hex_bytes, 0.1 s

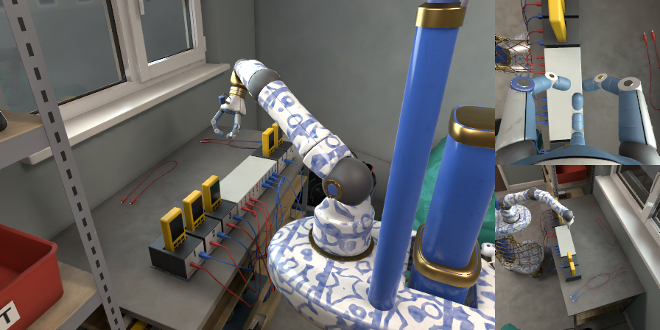R -94 489 1137, -29 85 -44, -55 23 81, 19, tips 0 -20 132, 14 8 132, -14 8 132. Base. Camera 1501, -2 47 88, 100 4 0

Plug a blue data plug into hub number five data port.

800800800800800800DA880080080080080080080080080080A76D800
